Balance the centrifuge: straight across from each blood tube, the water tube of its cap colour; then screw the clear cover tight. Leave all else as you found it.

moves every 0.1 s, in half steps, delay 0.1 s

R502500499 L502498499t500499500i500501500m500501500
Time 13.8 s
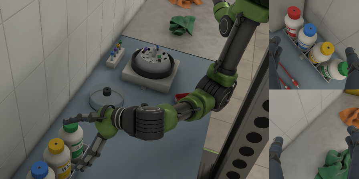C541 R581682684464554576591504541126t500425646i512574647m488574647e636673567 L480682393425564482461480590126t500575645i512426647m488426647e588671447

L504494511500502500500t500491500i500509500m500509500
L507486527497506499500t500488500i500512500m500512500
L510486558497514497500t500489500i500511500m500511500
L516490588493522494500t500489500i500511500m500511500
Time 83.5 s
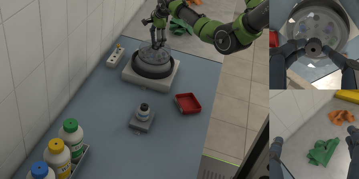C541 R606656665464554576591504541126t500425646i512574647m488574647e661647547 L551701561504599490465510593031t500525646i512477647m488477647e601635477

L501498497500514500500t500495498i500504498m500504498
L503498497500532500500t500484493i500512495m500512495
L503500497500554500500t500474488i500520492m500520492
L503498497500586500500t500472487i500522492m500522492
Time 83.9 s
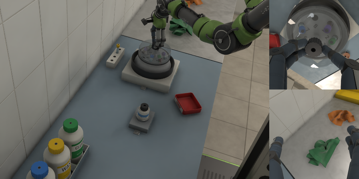C541 R606656665464554576591504541126t500425646i512574647m488574647e661647547 L551701561503599490474510596027t500522645i512479646m488479646e601635477

L505498496500614500500i500522492
L505496496500634500500
L505496496500644500500
L504498494502648499500
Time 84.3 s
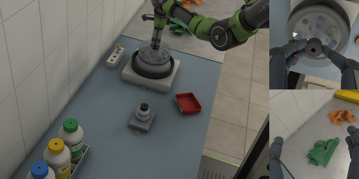C541 R606656665464554576591504541126t500425646i512574647m488574647e661647547 L552701562496599489531512594026t500522645i512480646m488479646e598633479

L504496494501648497500
L503496492501650497500
L503496492499650498500
L501496493499650498500
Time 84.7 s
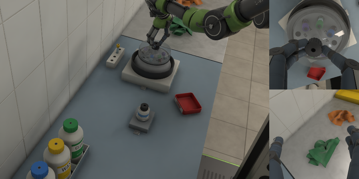C541 R607656665464554576591505541126t500425646i512574647m488574647e661647547 L552701561490599495589511544025t500522645i512480646m488479646e592627486

L501496493499648498500
L501496491497648499500
L499496492497648499500
L499496492497648499500
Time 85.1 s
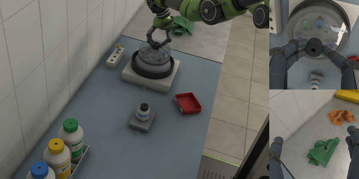C541 R607656664464554576591505541126t500425646i512574647m488574647e661647547 L552701561489599504594511468025t500522645i512480646m488479646e588619495

L497496493497650499500
L497496493498650501500
L495496493498650501500
L496496495499650503500
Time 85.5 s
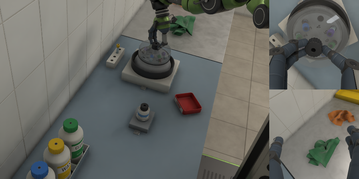C541 R606656664464554576591504541126t500425646i512574647m488574647e661647547 L552701561496599511543511410025t500522645i512480646m488479646e588612501

L496496495499648503500
L497496497499648503500
L495496498499648503500
L496496500499650503500
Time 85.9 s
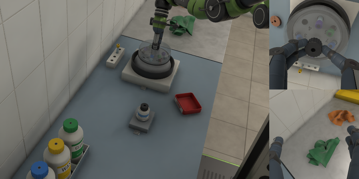C541 R606656664464554576591504541126t500425646i512574647m488574647e661647547 L552701561505599511467512406025t500522645i512480646m488479646e593618498

L497496499500650504500
L498496501501650504500
L498496501501646504500
L498496501501636504500
